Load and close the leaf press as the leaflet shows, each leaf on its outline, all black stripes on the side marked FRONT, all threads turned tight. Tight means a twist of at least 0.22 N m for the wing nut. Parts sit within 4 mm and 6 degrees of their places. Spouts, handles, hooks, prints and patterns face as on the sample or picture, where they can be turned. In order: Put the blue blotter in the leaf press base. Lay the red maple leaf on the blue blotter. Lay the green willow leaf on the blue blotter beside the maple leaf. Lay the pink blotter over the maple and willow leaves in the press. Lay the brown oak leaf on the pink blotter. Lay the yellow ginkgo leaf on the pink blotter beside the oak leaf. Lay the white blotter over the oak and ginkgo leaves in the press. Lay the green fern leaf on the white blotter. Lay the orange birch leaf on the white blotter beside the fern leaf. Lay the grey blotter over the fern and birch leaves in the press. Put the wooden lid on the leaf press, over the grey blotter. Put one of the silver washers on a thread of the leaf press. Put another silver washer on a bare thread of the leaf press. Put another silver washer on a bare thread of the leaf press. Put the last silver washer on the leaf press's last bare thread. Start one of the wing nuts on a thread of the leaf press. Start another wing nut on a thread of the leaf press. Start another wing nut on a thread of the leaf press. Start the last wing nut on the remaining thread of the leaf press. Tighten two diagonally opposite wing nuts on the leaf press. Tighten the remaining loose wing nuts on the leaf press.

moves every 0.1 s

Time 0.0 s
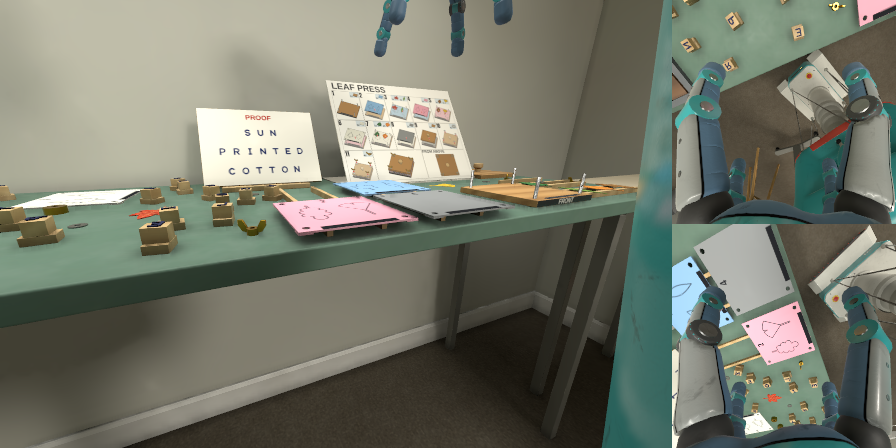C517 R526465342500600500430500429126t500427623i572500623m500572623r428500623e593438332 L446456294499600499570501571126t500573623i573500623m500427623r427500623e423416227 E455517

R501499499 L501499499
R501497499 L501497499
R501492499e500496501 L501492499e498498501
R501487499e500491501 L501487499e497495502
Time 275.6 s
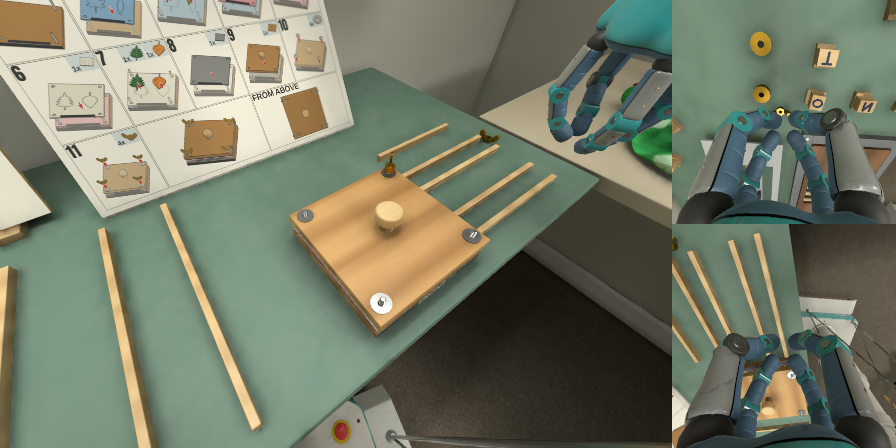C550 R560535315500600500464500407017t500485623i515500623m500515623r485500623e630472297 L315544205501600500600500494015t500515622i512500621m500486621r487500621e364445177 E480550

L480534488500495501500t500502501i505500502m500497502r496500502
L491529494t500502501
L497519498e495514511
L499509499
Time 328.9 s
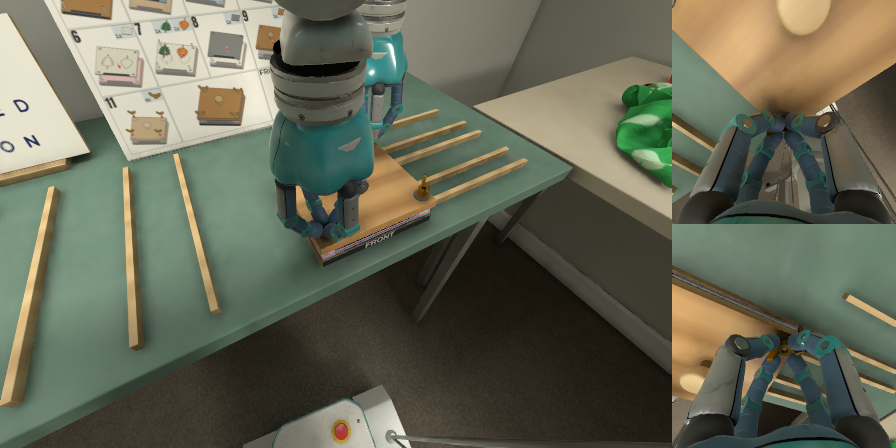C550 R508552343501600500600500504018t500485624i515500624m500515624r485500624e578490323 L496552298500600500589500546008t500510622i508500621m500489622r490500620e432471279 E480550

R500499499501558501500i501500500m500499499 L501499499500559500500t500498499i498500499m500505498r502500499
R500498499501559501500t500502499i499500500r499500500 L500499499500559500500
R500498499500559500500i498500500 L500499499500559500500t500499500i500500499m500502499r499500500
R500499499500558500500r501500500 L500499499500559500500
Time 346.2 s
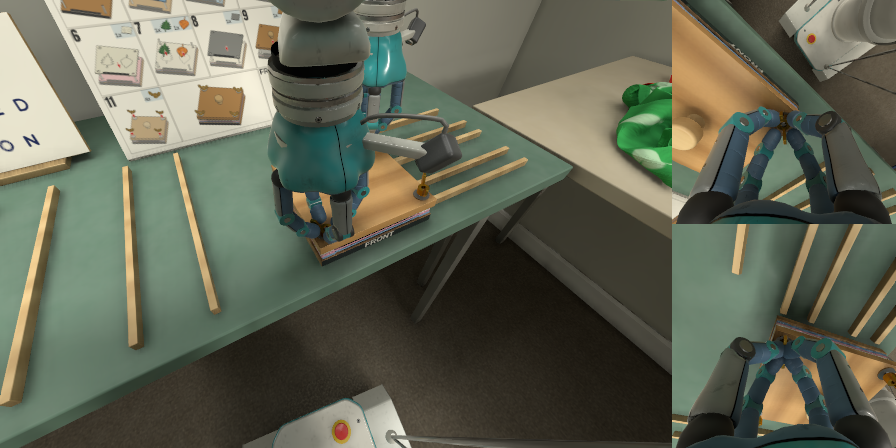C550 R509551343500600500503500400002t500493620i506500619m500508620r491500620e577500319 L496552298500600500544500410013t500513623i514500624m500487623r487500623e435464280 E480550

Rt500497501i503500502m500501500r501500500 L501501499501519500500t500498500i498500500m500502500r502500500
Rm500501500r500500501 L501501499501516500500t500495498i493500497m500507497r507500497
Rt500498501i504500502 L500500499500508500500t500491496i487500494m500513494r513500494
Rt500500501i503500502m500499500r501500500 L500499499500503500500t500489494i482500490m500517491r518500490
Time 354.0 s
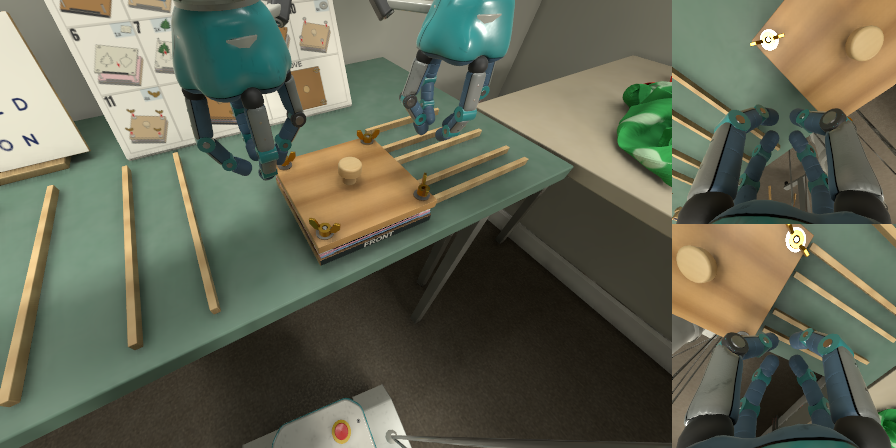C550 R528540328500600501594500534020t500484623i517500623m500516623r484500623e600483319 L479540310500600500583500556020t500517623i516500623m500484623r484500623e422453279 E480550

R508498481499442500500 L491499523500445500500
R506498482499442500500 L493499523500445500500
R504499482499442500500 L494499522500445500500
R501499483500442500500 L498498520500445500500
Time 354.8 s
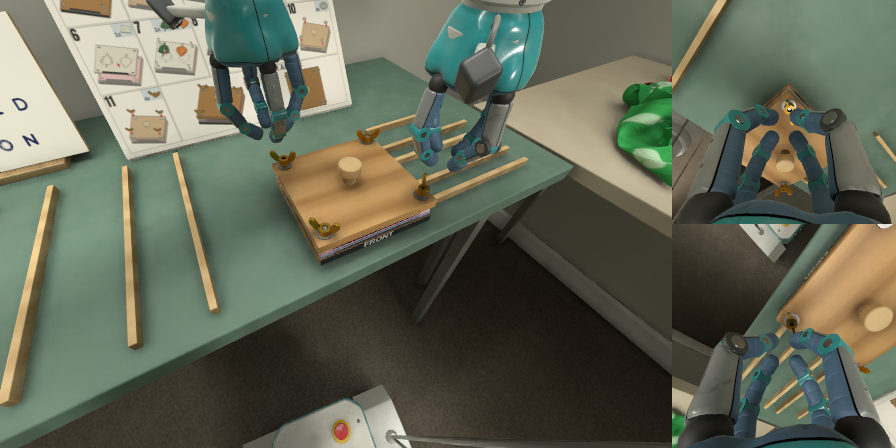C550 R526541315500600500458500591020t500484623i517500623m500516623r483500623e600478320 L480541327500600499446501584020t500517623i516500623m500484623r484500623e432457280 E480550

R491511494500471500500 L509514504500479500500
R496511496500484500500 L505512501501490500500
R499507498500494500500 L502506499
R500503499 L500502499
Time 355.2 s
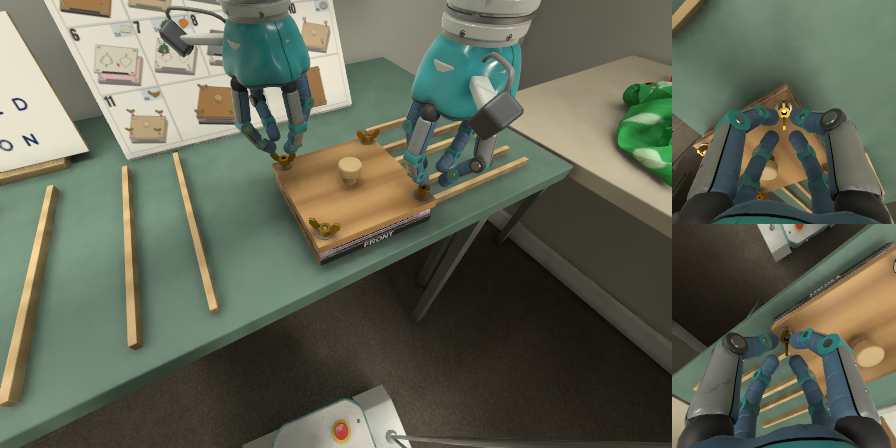C550 R525545314500600500440500580020t500484623i517500623m500516623r483500623e597481321 L482546328500600500435500576020t500517623i516500623m500484623r484500623e436461280 E480550

R500501499 L500501499500500500500
hold
hold
hold
R499508500500505500500t500502499i496500499m500497499r504500499 L501508499500503500500t500497499i496500499m500504499r504500499
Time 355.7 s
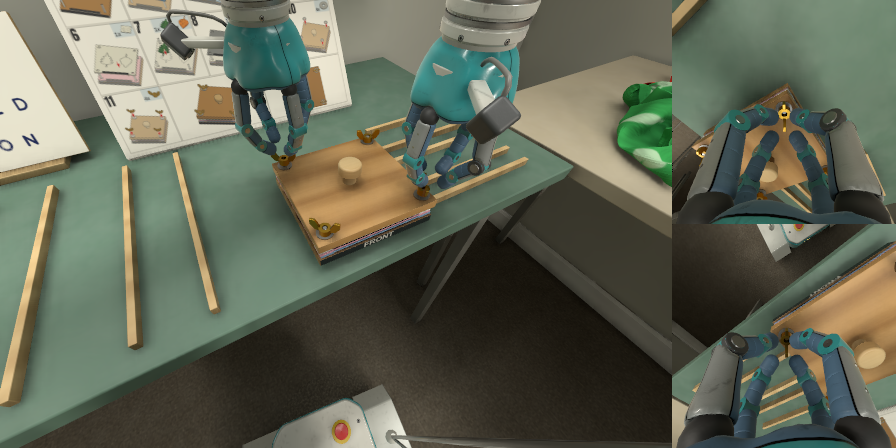C550 R525546314500600500440500580020t500484623i517500623m500516623r483500623e597481321 L482547328500600500435500576020t500517623i516500623m500484623r484500623e436461280 E480550

R498516500500512500500t500511495i484500492m500485492r516500492 L502517499500508500500t500489494i485500492m500515492r516500492
R498513499500529500500t500503499i496500498m500496498r504500498 L501513499500525500500t500496499i495500498m500506498r506500498
R499504499501546500500t500510495i485500491m500485492r515500491 L500503500500542500500t500489494i485500491m500516491r516500491
R500500499501554500500t500512493i484500490m500483490r516500490 L499500498501551501500t500486491i480500486m500521485r523500484
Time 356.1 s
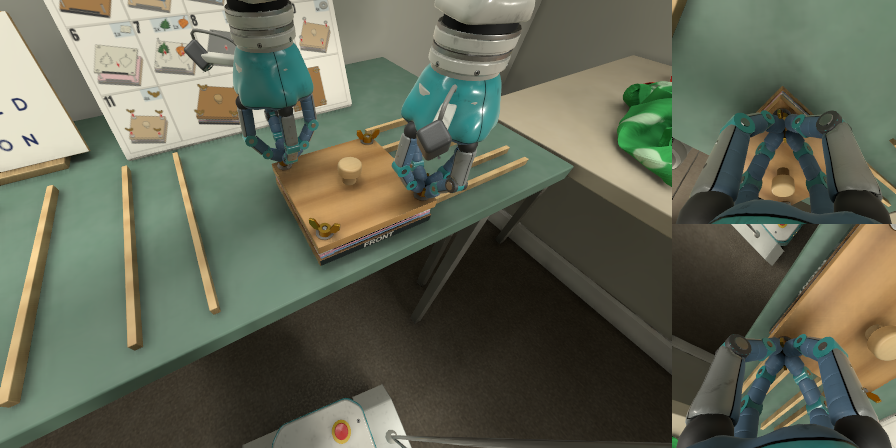C550 R524551314500600500478500597007t500489621i508500619m500509620r493500619e596486319 L482551328501600499465501594005t500510620i508500619m500491620r490500621e437466280 E480550

R501500499500555500500t500514491i482500487m500480487r518500487 L499500499501553501500t500485490i479500485m500522483r524500482
R501499499500555500500i482500488m500481487 L499499499500553500500t500491494i487500491m500518488r518500487
R501499499500555500500t500512492i483500488m500483488r513500490 L498499499500553500500t500495497i493500496m500513492r513500492
R501499499500555500500t500511494i484500490m500484490r512500492 L499499500501552500500i494500496
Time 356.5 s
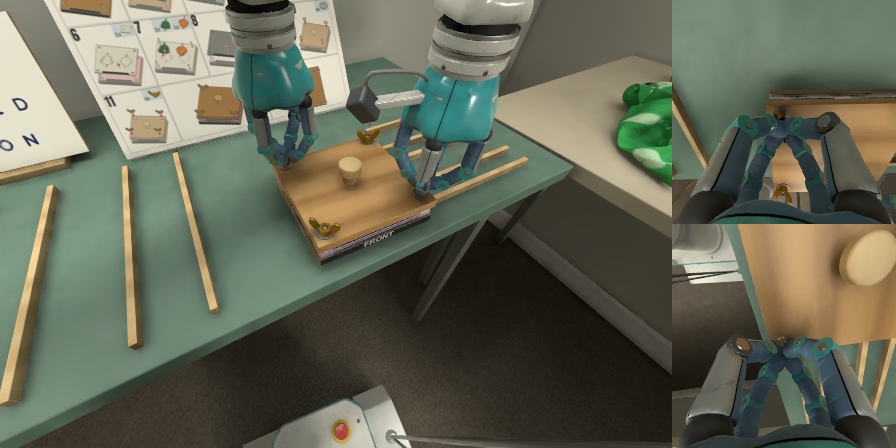C550 R524551314500600500556500583003t500491620i507500619m500507619r497500617e597492317 L482551327500600499542500591003t500507619i503500617m500491620r491500620e436468280 E480550

R501500498500555500500t500510494m500485490 L499499501501552500500
R501500498500554500500i485500490m500486491r511500493 L499500501500551500500t500493497i493500496m500514492r514500492
R501500498500535500500t500509495i486500491r510500494 L499499501500533501500
Rt500508495i487500492m500488492r509500494 L500499501t500494497r513500492
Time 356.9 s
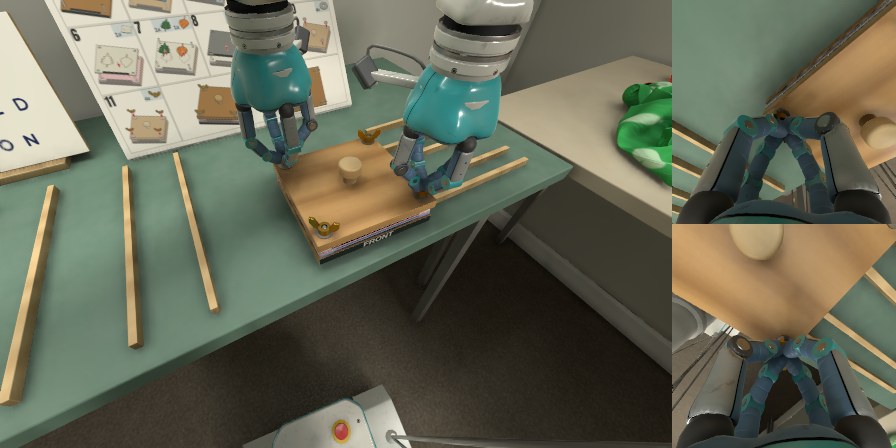C550 R524551314500600501596500527003t500491620i507500619m500507619r496500617e597497314 L482551327500600499589500546003t500508620i503500617m500491620r492500620e435469280 E480550

Ri488500493m500488493r508500495 L500500501501502500500i494500497m500513493r512500493
Rt500507495i489500493m500489493r507500495 Lt500506503i510500506m500495503r495500503
Rt500507496m500490494r507500496 Lm500494504r494500504
R500499500500500500500 L500499500500500500500m500494504r493500504
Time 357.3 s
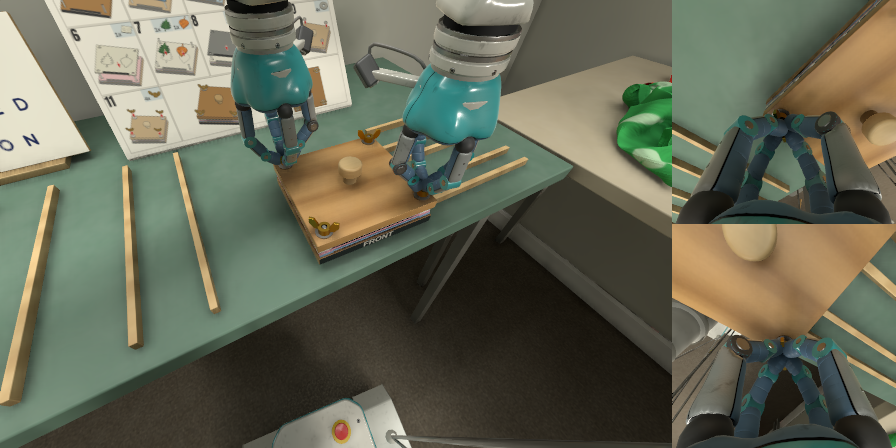C550 R524551314500600501597500525004t500491620i507500619m500507619r496500618e597497314 L482551327500600500590500544010t500511622i504500618m500488622r489500622e435469280 E480550

L500499500i512500506m500496502r494500503
Li513500506m500499500r499500500
Rt500508495i488500493m500488493r508500495 Li514500506m500501499r501500499
Li515500506m500502499
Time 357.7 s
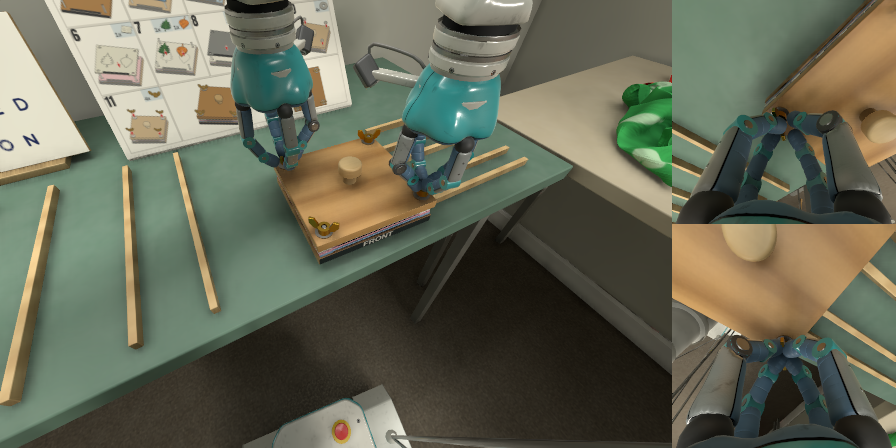C550 R524551314500600501597500525004t500490620i507500619m500507619r496500618e597497315 L482551327500600500590500543015t500513623i506500620m500485624r486500624e435469280 E480550

R500499500500501500500t500508496i489500494m500489494r508500496 L500500502500500500500i516500506
R500500500499503500500 L500501503500503500500i518500507
R501501500499512500500t500507496i490500494m500490494r507500496 L499502504500511500500i519500507
R501501500499532500500t500506497i491500495m500491495r505500497 L500502504501530500500i520500507
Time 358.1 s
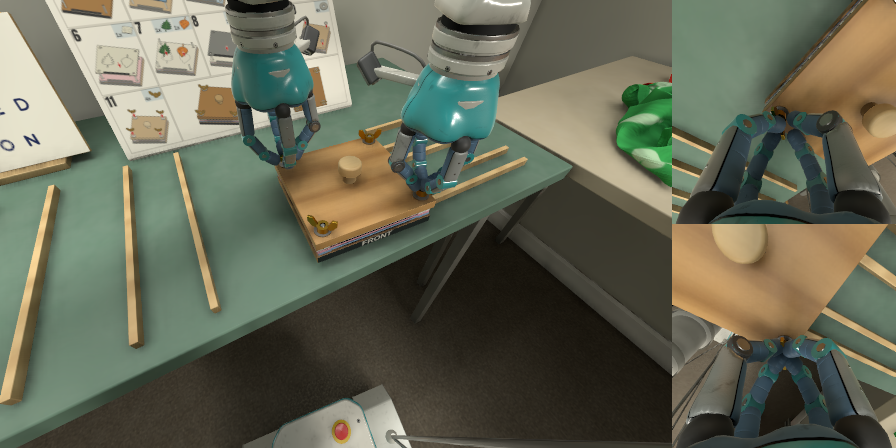C550 R524551314500600500599500512004t500490621i507500620m500507620r496500618e597498314 L482551328500600500595500531013t500514623i507500620m500487623r486500623e435469280 E480550

R501501500500550500500t500505497i493500496m500493496r504500498 L500502503500547500500i521500507
R501501500500558500500t500504498i494500497m500494497r503500499 L500502502500554500500i522500508
R501501500500559501500i495500497m500495497r502500499 L502502501500555499500i523500508
R500501500500559501500t500504498i496500498m500495498e499513492 L503502501500556499500i525500508
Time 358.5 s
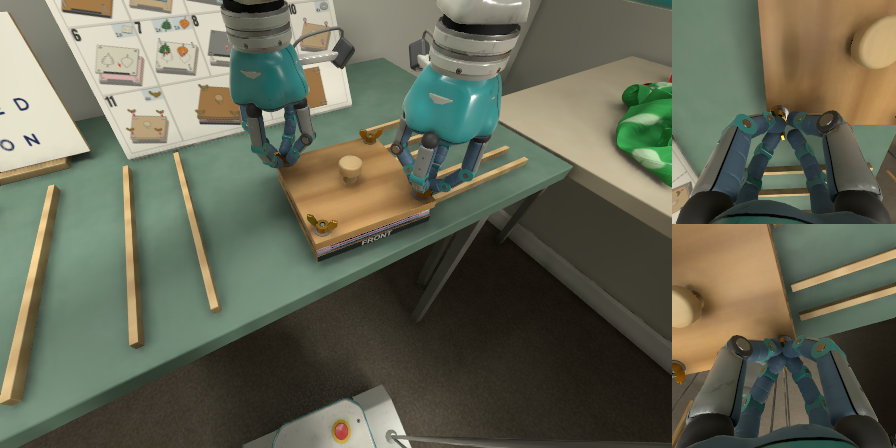C550 R524551314500600500575500434005t500490621i507500620m500508620r495500619e597504311 L481551328500600500589500455013t500514623i507500620m500487623r486500623e434470280 E480550

R500501499500559500500t500503498m500496498r501500499e498509495 L505502500500556500500i526500509
R500501499500559500500i497500498e498504498 L506502500499556500500i528500509
R500501499500559501500t500503499r501500500e499500500 L507502499499556500500i529500509
R499501500501559501500t500504498i495500498m500495498r502500499e499502499 L508502497499557499500i530500509
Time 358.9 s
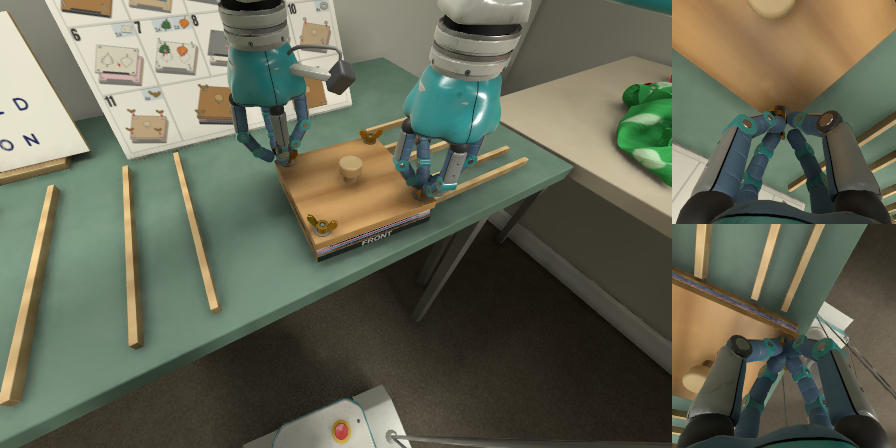C550 R524551314500600500498500400005t500490621i507500620m500508620r495500619e597506309 L480551329499600501528501404013t500514623i507500621m500487623r486500623e434471280 E480550

R499501500501559500500t500506498i493500497m500494497r504500498e499501500 L508502496499556499500i531500509
R499501500500559501500t500505497i494500497r504500498e499501500 L509503494499556500500i532500508
R499498500500551501500t500503498i496500498m500496498r502500499e500498502 L509501493499549500500t500503500i537500507m500496500r497500500
R499492501t500500499i499500500m500499500r501500500 L509494492i539500507
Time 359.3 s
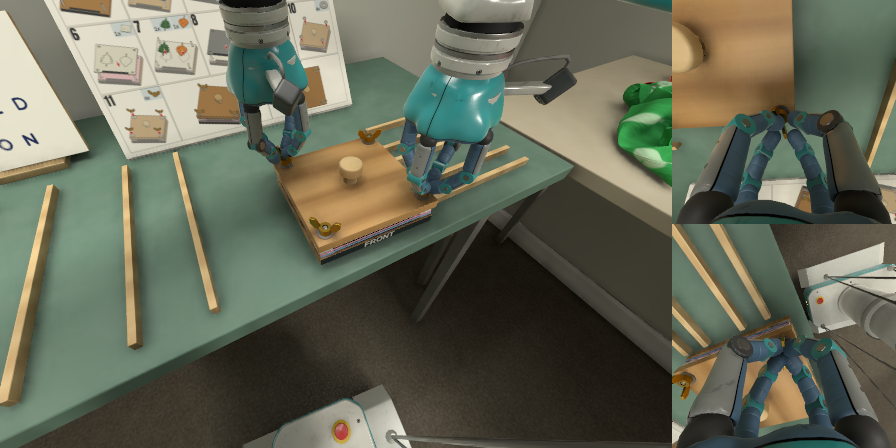C550 R525550314501600499430500429005t500490621i508500620m500508620r495500619e597506310 L481550329500600501457500410016t500515623i515500623m500486623r485500623e433472280 E480550

R497486501501496501500t500499500i501500500m500501500r499500500 L507488495499496499500i539500506
R498487501501468500500t500497501i503500500m500503500r496500501 L502488498500468500500i507500500
R500492500500450500500t500496501i506500501m500504501r492500502 L500492499500449500500i482500496
R501496499499443500500t500495501i507500502m500505502r491500503 L500496500500443500500i475500496
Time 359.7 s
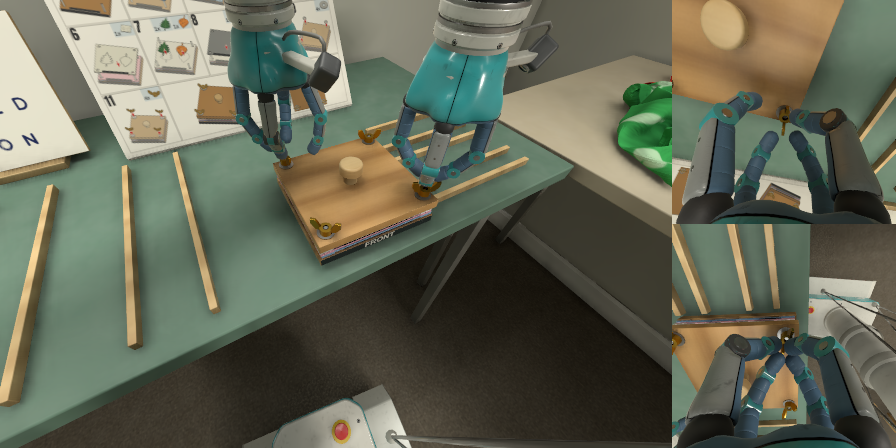C550 R524546314500600500464500407010t500488621i510500620m500511620r492500619e597500313 L482547328500600500497500400020t500516623i537500627m500483623r483500623e433469280 E480550

R501498499500441500500t500496501m500505502r492500503 L500498500500441500500i481500496
R500499499500441500500i504500502m500504502 L500499499500441500500i489500497
R500498499500442500500t500499501r497500502 L500499499500441500500
R500498500500442500500i502500501r498500501 L500498499500442500500
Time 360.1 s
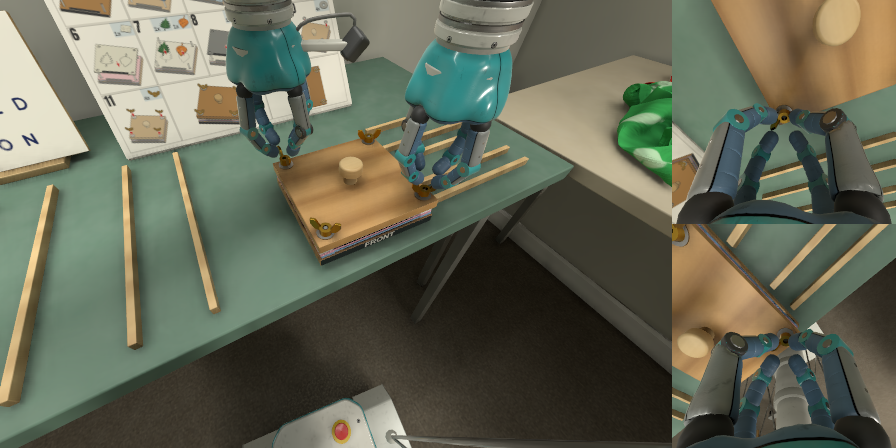C550 R524546314500600500557500418019t500484623i516500623m500516623r484500623e597493316 L482547328500600500581500442020t500516623i517500623m500483623r483500623e433469280 E480550

R500499499500441500500 L500498499500441500500
R501499499499441500500 L500498499500441500500
R501499499499441500500m500501500 L501499500500442500500e503495500
R500499500500441500500 L501499500500441500500
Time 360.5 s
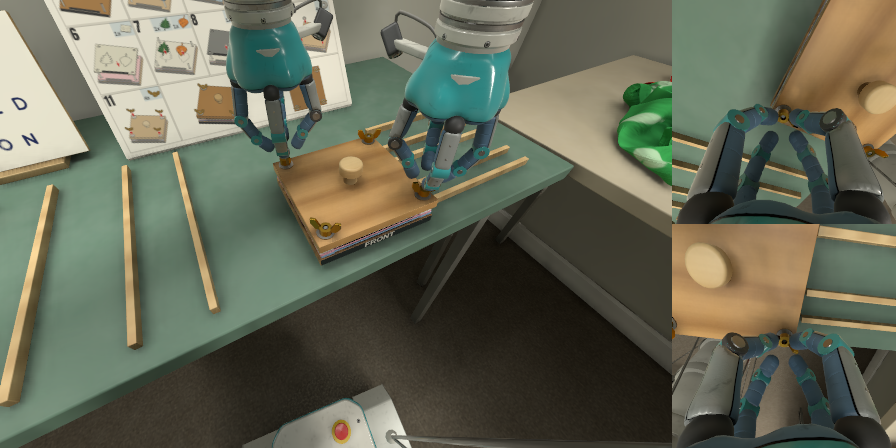C550 R524546314500600500600500492019t500484623i516500623m500516623r484500623e597487319 L482547328500600500597500525020t500516623i517500623m500483623r483500623e434467280 E480550

R500498499500442500500 L500499499500441500500
R500498499500442500500 L500498499500442500500
R501499499500442500500 L500498499500442500500
R501499499499442500500 L501499499500441500500
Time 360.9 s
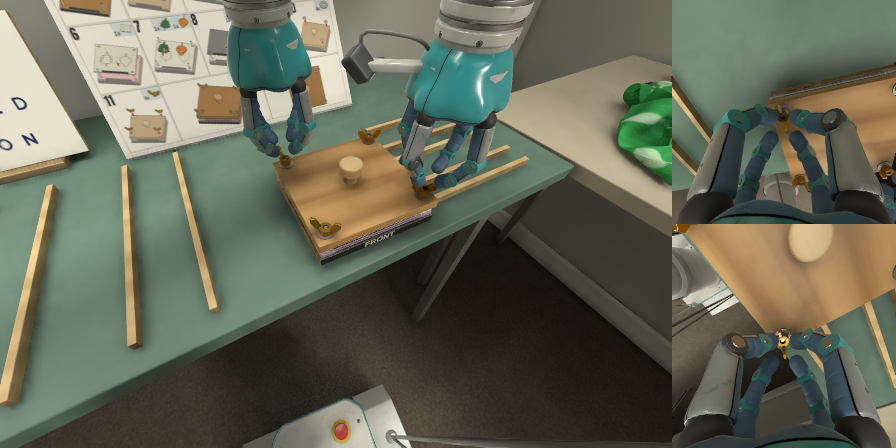C550 R524546314500600500578500563020t500484623i516500623m500517623r483500623e596482321 L482547328500600500553500585020t500516623i517500623m500483623r483500623e435465280 E480550

R500499499499441500500 L501499499500441500500
R500498500500441500500 L500498499500442500500
R500498500500441500500e497486504 L500498499500442500500
R500499499500442500500 L500499499500441500500
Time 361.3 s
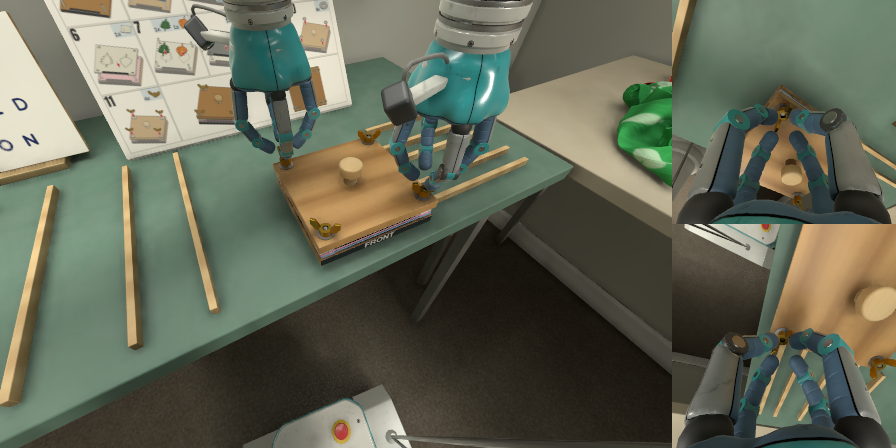C550 R524546314500600500491500600020t500484623i516500623m500517623r483500623e595478322 L482547328500600500459500591020t500516623i517500623m500483623r483500623e436463280 E480550

R500499499500442500500 L501499499500441500500
R501499499499441500500 L500499500500441500500
R501498500499449500500 L500498500500449500500
R500499500500471500500 L500498499500471500500
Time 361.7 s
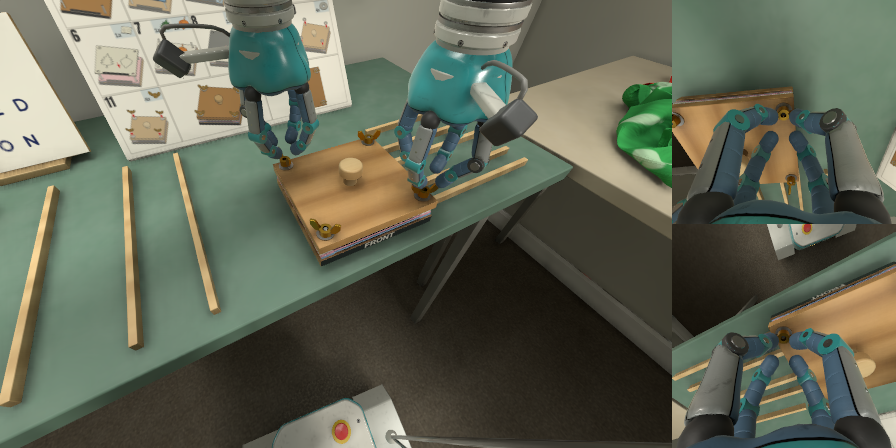C550 R524546314500600500424501565020t500484623i516500623m500517623r483500623e594473323 L482547328500600500407500536020t500516623i517500623m500483623r483500623e438461280 E480550

R500499499500490500500 L501498499500490500500
hold
L500499499
R500501499500501500500t500502500i498500500m500498500r502500500 L499502499500502500500t500498500i498500500m500503500r502500500
